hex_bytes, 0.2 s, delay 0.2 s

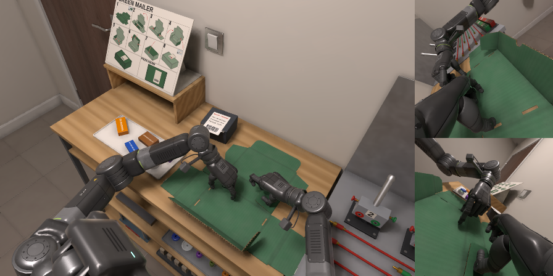R 171 836 540, -33 87 36, -59 -49 64, 26, tips 16 18 107, 16 75 108, 6 43 74, -10 41 66, -22 39 60. L 53 849 548, 1 100 1, -82 0 57, 43, tips 16 -8 124, 14 -88 125, 6 -44 73, -10 -41 65, -21 -39 59. Base. Camera 1686, 0 73 69, 100 0 0

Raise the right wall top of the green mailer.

7DF6D973A8618377B0BAD800800800800800800800800800800800800800800800800800800800800800804800800800800800800800800800800800800800800800800800800
